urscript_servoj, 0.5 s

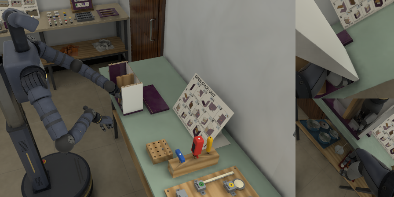R joints 16 51 -60 116 7 -55 56, 413 -186 816, 2 -2 -100, 97 25 1, 8, tips 15 31 124, 15 63 125, 6 44 74, -10 41 66, -22 39 60. L joints 52 -1 -76 66 18 -62 77, 590 -128 880, 0 -20 -98, -100 0 0, 17, tips 17 -24 106, 17 -70 108, 6 -44 74, -10 -41 66, -21 -39 60. Torso joints 797. Base. Camera 163 -1445 2086, 31 72 -63, 92 -39 1
servoj([0.2742, 0.8855, -1.0415, 2.0177, 0.1147, -0.9524, 0.9725]) # right
rq_move(234) # right
set_thumb([0.015, 0.031, 0.124]) # right
set_index([0.015, 0.063, 0.125]) # right
set_middle([0.006, 0.044, 0.074]) # right
set_ring([-0.010, 0.041, 0.066]) # right
set_little([-0.022, 0.039, 0.060]) # right
servoj([0.9159, -0.0258, -1.3298, 1.1445, 0.3168, -1.0865, 1.3375]) # left
rq_move(209) # left
set_thumb([0.017, -0.024, 0.106]) # left
set_index([0.017, -0.070, 0.108]) # left
set_middle([0.006, -0.044, 0.074]) # left
set_ring([-0.010, -0.041, 0.066]) # left
set_little([-0.021, -0.039, 0.060]) # left
set_torso([0.797])
set_base([0.000, 0.000, 0.0000])

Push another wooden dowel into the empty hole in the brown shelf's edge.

servoj([0.2738, 0.8841, -1.0420, 2.0148, 0.1135, -0.9506, 0.9725]) # right
rq_move(233) # right
set_thumb([0.015, 0.031, 0.125]) # right
set_index([0.015, 0.062, 0.126]) # right
set_little([-0.021, 0.039, 0.060]) # right
servoj([0.9785, -0.0305, -1.4262, 1.1329, 0.3711, -1.1325, 1.3643]) # left
set_middle([0.007, -0.044, 0.075]) # left
set_torso([0.798])
